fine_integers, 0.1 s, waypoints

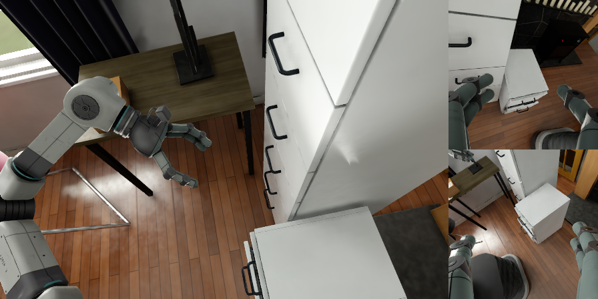R 471 -42 622, 14 73 -67, 92 -35 -20, 126, tips 0 -75 146, 12 74 147, -12 74 147. L 364 598 510, 74 -27 -61, -14 -96 25, 86, tips 0 55 146, 12 -48 147, -12 -48 147. Camera 487 357 1039, -11 44 -89, 99 1 -12
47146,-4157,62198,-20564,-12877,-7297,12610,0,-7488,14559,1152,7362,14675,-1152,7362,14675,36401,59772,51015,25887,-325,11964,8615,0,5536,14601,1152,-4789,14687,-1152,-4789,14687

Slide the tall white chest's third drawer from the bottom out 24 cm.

47141,-4139,62091,-20539,-12865,-7327,12610,0,-7487,14559,1152,7360,14675,-1152,7360,14675,37841,62159,46589,25195,2873,11928,6195,0,4408,14601,1152,-3253,14687,-1151,-3253,14687
